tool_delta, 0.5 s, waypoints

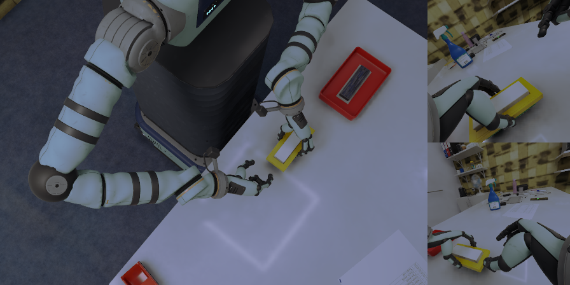R 123 1125 274, 51 58 64, 78 0 -63, 27, tips 13 12 104, 13 66 106, 6 37 62. L 213 1203 363, -18 96 -23, -78 1 63, 51, tips 14 -8 104, 19 -72 105, 4 -72 105. Base. Camera 1243, 1 96 29, 100 -1 0

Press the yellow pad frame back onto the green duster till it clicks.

R500500500t500500500i500501500m500500500 L498500506500500500504t500503500i500497500m500497501 B500500500
